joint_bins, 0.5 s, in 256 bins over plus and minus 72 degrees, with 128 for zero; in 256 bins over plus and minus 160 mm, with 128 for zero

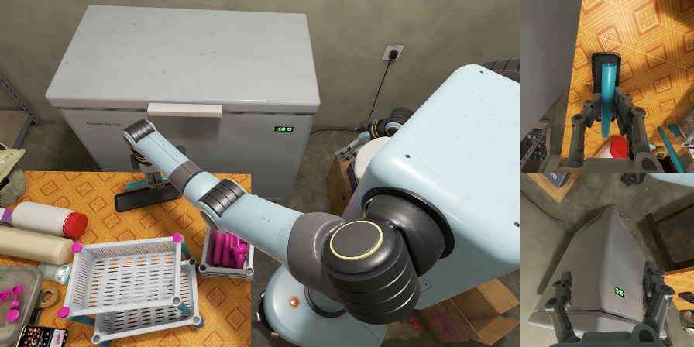R joints -34 16 140 6 -75 1, 277 -278 136, 47 -2 -88, -18 98 -11, 104. L joints 50 1 41 -2 -86 60, 630 268 102, 3 5 -100, -87 49 0, 18. Torso joints 402. Camera 78 424 972, 33 -41 -85, -72 -70 5

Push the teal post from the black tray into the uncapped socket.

128 128 128 128 128 128 255 122 126 150 108 105 93 1 128
